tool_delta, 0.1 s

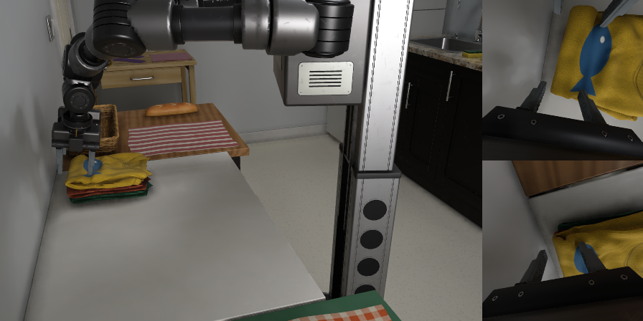R -471 478 1189, -14 97 -20, 94 19 27, 62. L -436 478 1063, -23 97 10, 94 19 27, 62. Base. Camera 574, -1 40 92, 100 2 0

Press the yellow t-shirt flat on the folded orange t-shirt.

R500498499501500500500 L501498500501500500500
